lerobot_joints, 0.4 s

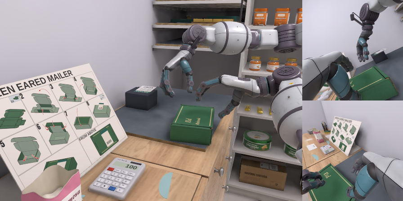R joints 81 37 -66 82 89 -63 12, 774 -73 144, -38 30 -87, 82 55 -17, 52, tips 21 22 153, 30 94 155, 6 95 155. L joints 48 25 -65 122 -34 -90 75, 634 -17 123, 60 5 -80, -78 -18 -60, 83, tips 21 -6 153, 30 -110 155, 6 -110 155. Torso joints 512. Base. Camera 466 859 422, 40 -86 -31, -90 -43 1
{"right_j1.pos": 81.5, "right_j2.pos": 37.1, "right_j3.pos": -65.7, "right_j4.pos": 81.7, "right_j5.pos": 89.3, "right_j6.pos": -62.8, "right_j7.pos": 12.2, "right_grip.pos": 43, "right_thumb_x.pos": 21.4, "right_thumb_y.pos": 22.1, "right_thumb_z.pos": 153.0, "right_index_x.pos": 29.8, "right_index_y.pos": 93.6, "right_index_z.pos": 154.9, "right_middle_x.pos": 5.9, "right_middle_y.pos": 94.5, "right_middle_z.pos": 154.8, "left_j1.pos": 47.8, "left_j2.pos": 24.5, "left_j3.pos": -65.1, "left_j4.pos": 121.6, "left_j5.pos": -34.2, "left_j6.pos": -90.1, "left_j7.pos": 75.2, "left_grip.pos": 70, "left_thumb_x.pos": 20.8, "left_thumb_y.pos": -6.4, "left_thumb_z.pos": 153.3, "left_index_x.pos": 29.9, "left_index_y.pos": -110.0, "left_index_z.pos": 154.9, "left_middle_x.pos": 5.7, "left_middle_y.pos": -110.0, "left_middle_z.pos": 154.6, "t1.pos": 511.8, "forward.pos": 0.0, "left.pos": 0.0, "turn_left.pos": 0.0}

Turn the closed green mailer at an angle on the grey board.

{"right_j1.pos": 76.5, "right_j2.pos": 42.4, "right_j3.pos": -61.6, "right_j4.pos": 86.5, "right_j5.pos": 87.7, "right_j6.pos": -52.0, "right_j7.pos": 6.0, "right_grip.pos": 43, "right_thumb_x.pos": 21.3, "right_thumb_y.pos": 22.8, "right_thumb_z.pos": 153.2, "right_index_x.pos": 29.7, "right_index_y.pos": 93.0, "right_index_z.pos": 154.0, "right_middle_x.pos": 5.9, "right_middle_y.pos": 94.5, "right_middle_z.pos": 154.8, "left_j1.pos": 48.7, "left_j2.pos": 25.2, "left_j3.pos": -59.7, "left_j4.pos": 122.2, "left_j5.pos": -21.2, "left_j6.pos": -88.1, "left_j7.pos": 74.2, "left_grip.pos": 98, "left_thumb_x.pos": 21.0, "left_thumb_y.pos": 11.8, "left_thumb_z.pos": 152.3, "left_index_x.pos": 29.9, "left_index_y.pos": -126.5, "left_index_z.pos": 154.9, "left_middle_x.pos": 5.7, "left_middle_y.pos": -128.0, "left_middle_z.pos": 154.7, "t1.pos": 511.7, "forward.pos": 0.0, "left.pos": 0.0, "turn_left.pos": 0.0}
